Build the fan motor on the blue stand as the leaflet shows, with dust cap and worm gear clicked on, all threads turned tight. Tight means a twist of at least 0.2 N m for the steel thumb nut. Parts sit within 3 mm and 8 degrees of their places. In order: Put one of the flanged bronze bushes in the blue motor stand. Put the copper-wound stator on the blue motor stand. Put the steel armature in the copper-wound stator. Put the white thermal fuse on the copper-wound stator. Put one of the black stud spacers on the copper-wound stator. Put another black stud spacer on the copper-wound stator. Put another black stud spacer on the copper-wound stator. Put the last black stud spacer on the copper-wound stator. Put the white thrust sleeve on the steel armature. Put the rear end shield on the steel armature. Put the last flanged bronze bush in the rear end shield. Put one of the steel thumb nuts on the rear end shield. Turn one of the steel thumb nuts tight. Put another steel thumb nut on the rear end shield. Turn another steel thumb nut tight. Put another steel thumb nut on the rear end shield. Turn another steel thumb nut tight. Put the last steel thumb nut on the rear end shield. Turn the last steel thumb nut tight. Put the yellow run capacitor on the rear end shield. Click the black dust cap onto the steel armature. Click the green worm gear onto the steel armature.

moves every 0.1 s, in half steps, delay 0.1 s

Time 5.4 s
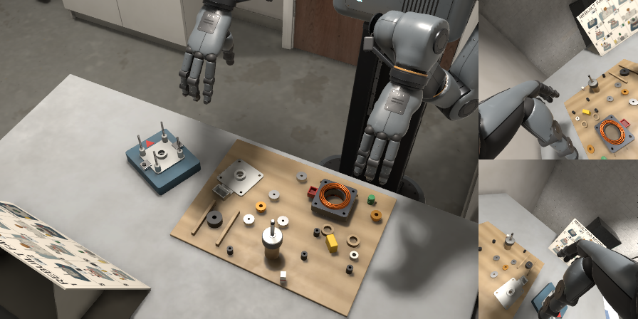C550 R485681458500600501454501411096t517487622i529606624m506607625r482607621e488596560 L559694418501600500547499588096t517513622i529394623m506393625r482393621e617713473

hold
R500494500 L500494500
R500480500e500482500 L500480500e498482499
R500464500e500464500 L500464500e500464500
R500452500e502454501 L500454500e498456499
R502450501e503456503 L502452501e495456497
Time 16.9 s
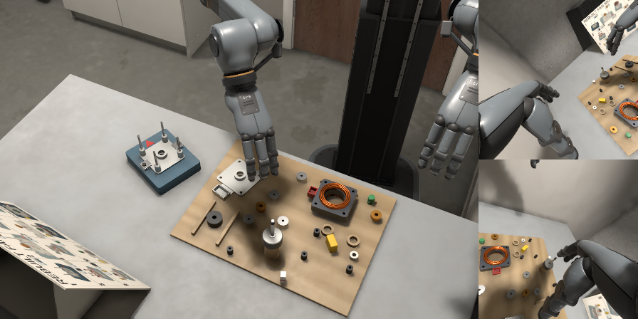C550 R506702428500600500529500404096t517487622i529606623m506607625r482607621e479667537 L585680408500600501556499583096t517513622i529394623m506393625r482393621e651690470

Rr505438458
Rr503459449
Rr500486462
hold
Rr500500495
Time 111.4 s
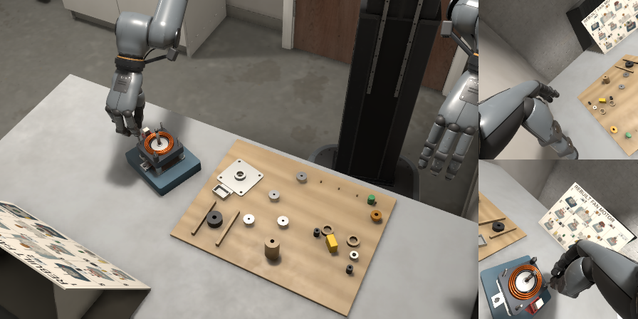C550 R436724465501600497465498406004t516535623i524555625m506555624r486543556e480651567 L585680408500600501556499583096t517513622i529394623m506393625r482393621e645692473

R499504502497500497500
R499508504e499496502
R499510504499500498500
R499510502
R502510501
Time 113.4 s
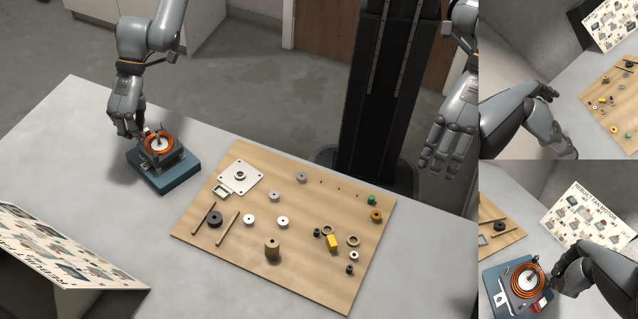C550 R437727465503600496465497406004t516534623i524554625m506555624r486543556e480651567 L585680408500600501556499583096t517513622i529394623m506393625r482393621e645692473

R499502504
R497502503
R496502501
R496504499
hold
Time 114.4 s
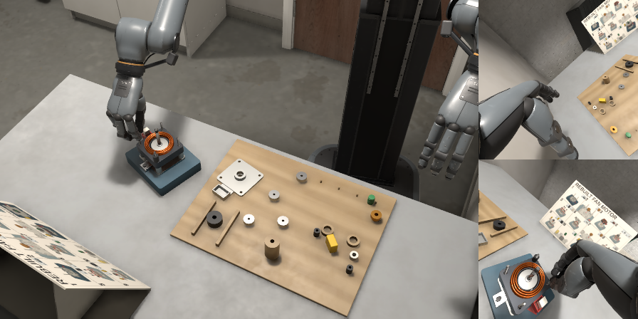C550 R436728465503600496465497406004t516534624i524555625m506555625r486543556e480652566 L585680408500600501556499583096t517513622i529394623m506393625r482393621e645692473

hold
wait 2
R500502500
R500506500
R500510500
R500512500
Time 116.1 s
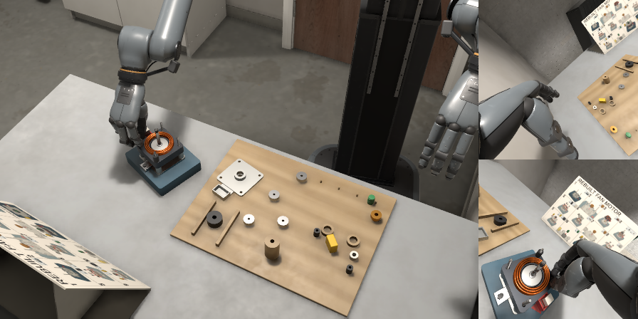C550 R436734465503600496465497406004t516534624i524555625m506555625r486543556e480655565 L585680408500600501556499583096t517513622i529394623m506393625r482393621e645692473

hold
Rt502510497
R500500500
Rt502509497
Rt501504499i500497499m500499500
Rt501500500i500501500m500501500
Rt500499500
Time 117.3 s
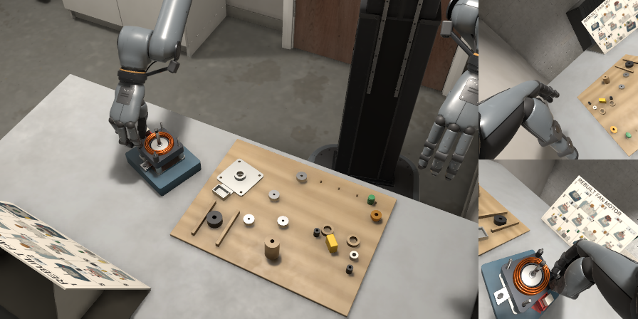C550 R436734465503600496465497406010t516531624i524558625m506558625r486543556e480655565 L585680408500600501556499583096t517513622i529394623m506393625r482393621e645692473

Rt501502500r500497506
Rm500501500r500498508
hold
Rt500501500i500500499r500500504
R500490500
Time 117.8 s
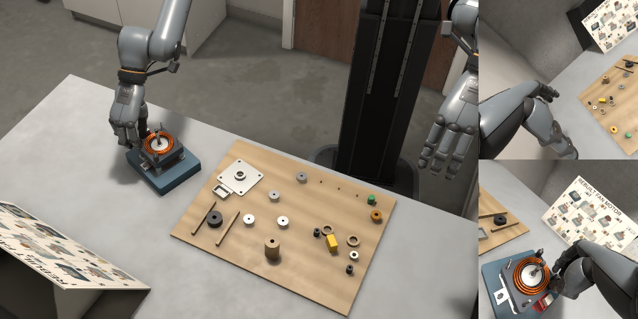C550 R436734465503600496465497406014t517531624i525562625m506562625r487540564e480655565 L585680408500600501556499583096t517513622i529394623m506393625r482393621e645692473

R500474500m500501500
R502450501t500497500i500503500m500503500
R507432498m500503500
R520436487500498500500
R536456474500494500500
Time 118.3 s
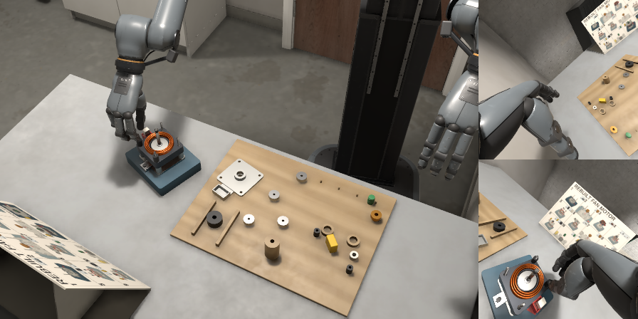C550 R437724465503600496465497406018t517529624i525564624m506564625r487540566e480650567 L585680408501600501556499583096t517513622i529394623m506393625r482393621e645692473

R556478459500490500500
R577496446500484500500
R589508439502482501500
R591514437502482501500
R591516437500480500500
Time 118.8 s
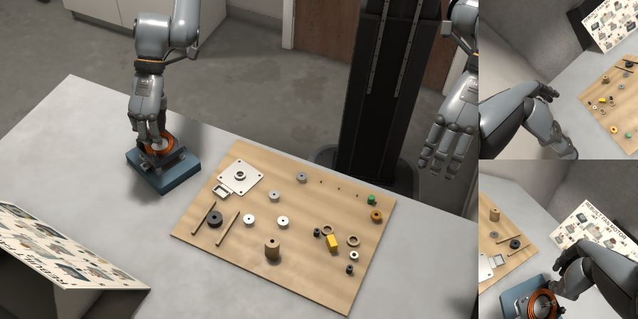C550 R451718456503600496474497403020t517528624i525565624m506565625r487540566e478651564 L585680408501600501556499583096t517513622i529394623m506393625r482393621e645692473

R591518437500480500500
R591518437500482500500
R591518437500482500500
R591518437500480500500
R591518437500480500500
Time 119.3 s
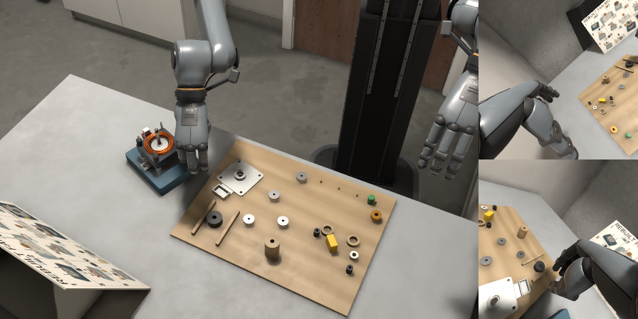C550 R478724437503600498493498400020t517528624i525565624m506565625r487540566e478661551 L585680408501600501556499583096t517513622i529394623m506393625r482393621e645692473

R591518437500482500500
R591520437502482501500
R589518439499480502500
R591518437499480502500
R591518437500482500500
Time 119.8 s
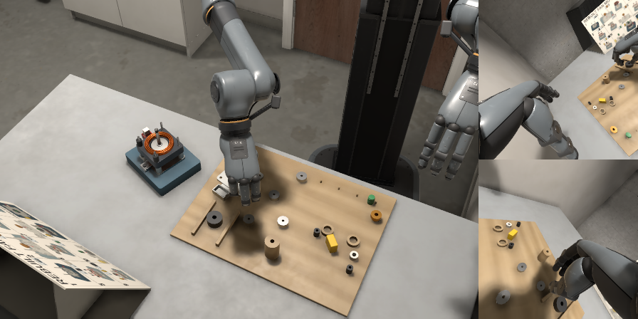C550 R503729420502600499512499401020t517528624i525565624m506565625r487540566e483672533 L585680408501600501556499583096t517513622i529394623m506393625r482393621e645692473

R591516437500482500500
R591518439500480500500
R591518439499480502500
R591518437499482502500
R589518437500482500500
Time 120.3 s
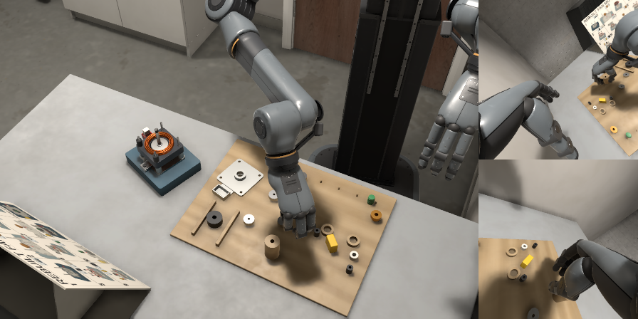C550 R528734404501600500530500404020t517528624i525565624m506565625r487540566e493679512 L585680408501600501556499583096t517513622i529394623m506393625r482393621e645692473

R586520442500484500500
R580522447500488500500
R561520458498492499500
R538516475
R517512490
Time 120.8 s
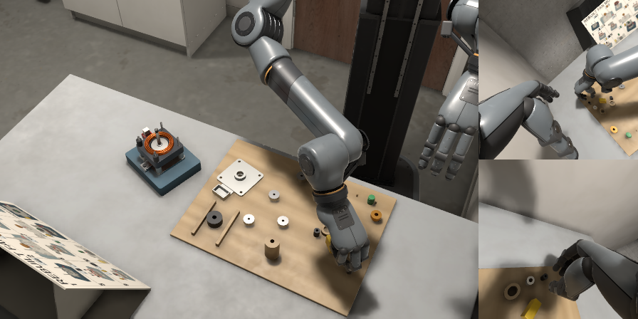C550 R550739389500600501542501409020t517528624i525565624m506565625r487540566e508680493 L585680408501600501556499583096t517513622i529394623m506393625r482393621e645692473

R505504497
hold
hold
R500508500
R499518502
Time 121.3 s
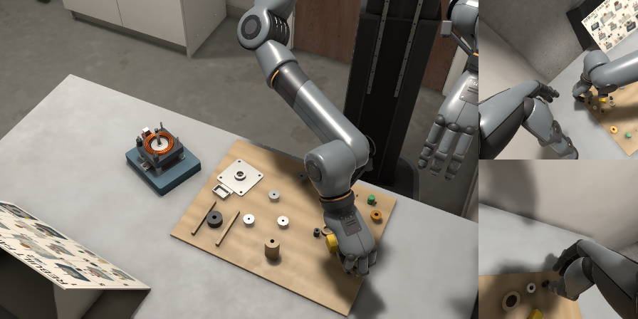C550 R552741387500600500542500409020t517528624i525565624m506565625r487540566e510680492 L585680408501600501556499583096t517513622i529394623m506393625r482393621e645692473

R499534502
R499542502
R499536502
R499524502
hold
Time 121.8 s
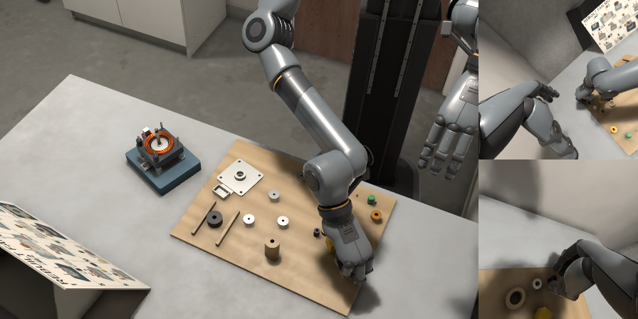C550 R552749388500600500542500409020t517528624i525565624m506565625r487540566e512682492 L585680408500600501556499583096t517513622i529394623m506393625r482393621e645692473

R500504500
hold
Rt500506500i500496500m500495500
hold
Rt500506500i500496500m500495500
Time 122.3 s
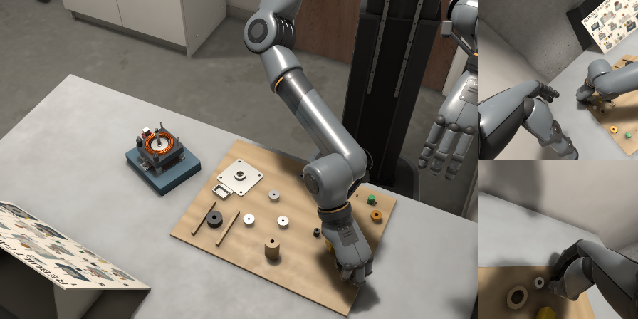C550 R552751388500600500542500409018t517530624i525564624m506564625r487540566e513682492 L585680408500600501556499583096t517513622i529394623m506393625r482393621e645692473

Rt500505500i500496500m500495500
Rt500505500i500496500m500495500
Rt500501500i500501500m500494500
Rt501504498i500499499m500499499
Rt501509497i500496499m500498498r500500499
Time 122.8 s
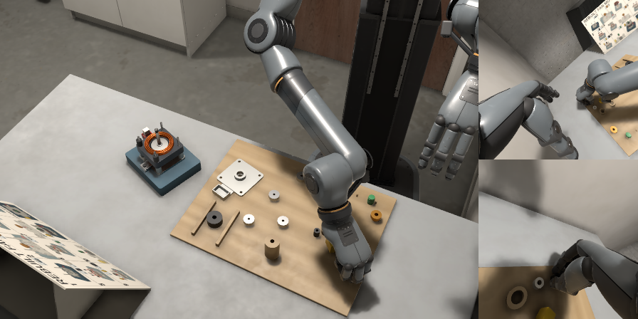C550 R552750388500600500542500409006t517535624i525560625m506556625r487540566e513682492 L585680408500600501556499583096t517513622i529394623m506393625r482393621e645692473

Rt501510497m500497498r500500497
Rt501508498i500495499m500496498
Rt501507498i500494498r500500497
Rr500500497
Rt501508497r500500497
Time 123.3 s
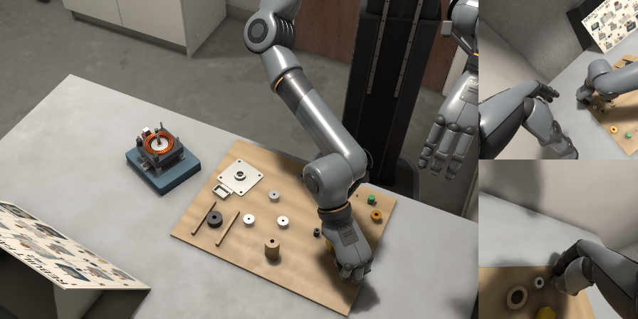C550 R552750388500600500542500409004t517537623i525560625m506556624r487540563e513682492 L585680408500600501556499583096t517513622i529394623m506393625r482393621e645692473

Rm500496498r500500497
Rr500500497
Rr500501498
Rr500501498
R500492500
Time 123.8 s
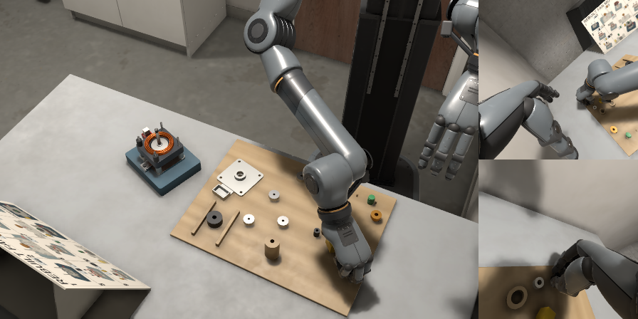C550 R552751388500600500542500409004t516537623i525559625m506556624r487540558e513682492 L585680408500600501556499583096t517513622i529394623m506393625r482393621e645692473

R499480502t501509497r500501499
R489468511
R470458525t501510497i500494498r500502499
R449456542500502500500t502510497
R433462557500504500500m500495498
